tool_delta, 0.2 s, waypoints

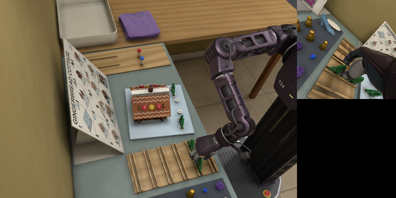R 229 820 379, -5 100 -2, -98 -5 -18, 24, tips 12 21 105, 20 58 106, 6 58 105, -8 34 56, -18 33 50. Base. Camera 1750, 4 79 62, 100 -5 0

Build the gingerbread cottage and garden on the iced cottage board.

R500500501500500500501t500500500i500500500m500500500r500500499l500500500 B500500500
